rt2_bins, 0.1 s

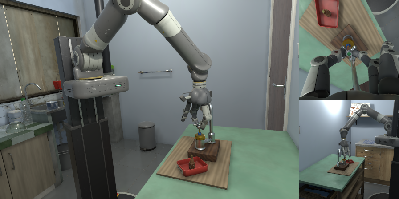R 469 336 172, -3 2 -100, -95 32 4, 16, tips 0 -21 175, 30 102 174, 0 18 178, -30 96 176. Base. Camera 980 -363 473, -77 61 -20, 63 77 -8

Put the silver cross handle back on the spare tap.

0 128 127 126 128 128 126 253 128 128 128 128 128 128 128 128 128 128 128 128 128 128 128
